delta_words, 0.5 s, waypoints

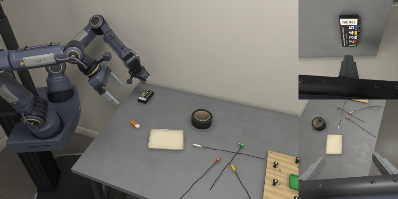R -156 610 808, 57 82 -2, -4 0 -100, 110. L -76 902 1292, 26 89 37, -83 0 56, 0. Base. Camera 1030, -3 63 78, 100 5 0

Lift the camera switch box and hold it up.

R right 0 L left 27 down 43 near 54 tipnear 1 ccw 5 open 43
